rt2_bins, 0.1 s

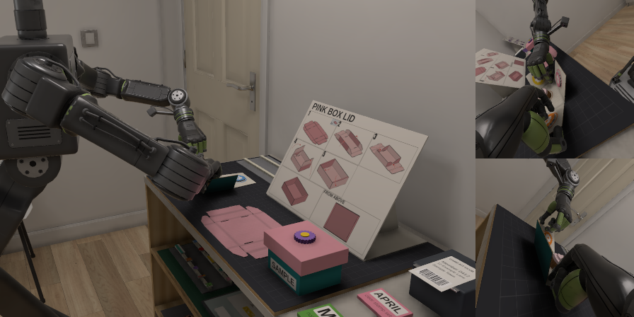R 428 96 823, 28 39 -88, 28 84 46, 0, tips 21 44 80, 17 47 124, 6 43 74, -10 40 66, -22 39 60. L 407 254 846, 2 -11 -99, -16 98 -11, 17, tips 17 -23 107, 17 -67 107, 6 -43 75, -10 -40 66, -21 -39 59. Base. Camera 167 -1205 1362, 25 91 -32, 96 -26 0

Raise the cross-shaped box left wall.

0 128 128 128 128 128 128 255 128 128 128 128 127 128 128 128 128 128 128 128 128 128 128 129 120 134 120 126 127 223 128 127 127 128 128 128 128 128 128 128 128 128 128 128 128 128 128 128
